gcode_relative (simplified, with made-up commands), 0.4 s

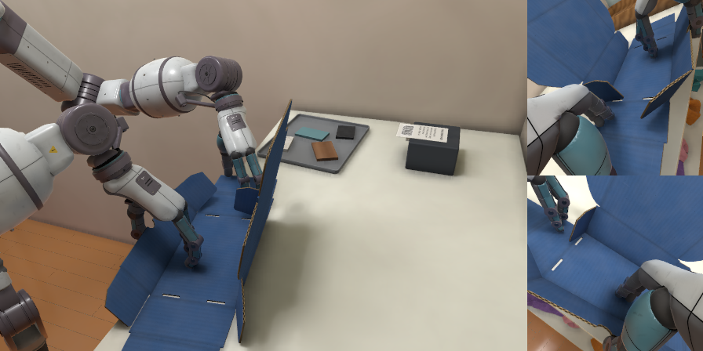R 496 354 836, -16 -11 -98, 82 54 -20, 75, tips 20 31 153, 30 125 155, 5 129 154. L 424 607 820, 3 0 -100, -96 27 -3, 119, tips 24 10 152, 30 -130 154, 4 -130 155. Base. Camera 1113 106 1370, -65 54 -53, 66 75 -5

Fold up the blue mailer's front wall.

T1 G91 G1 X-8.3 Y-1.7 Z-9.4 A0.2 B0.3 C-1.6 S73.6
T1 M100 (middle) 1.0 -0.8 1.1
T2 G91 G1 X-0.8 Y0.6 Z0.2 A0.0 B0.0 C-1.7 S102.0
T2 M100 (thumb) -1.2 -1.3 0.4
T2 M100 (middle) 1.0 -0.5 -0.8
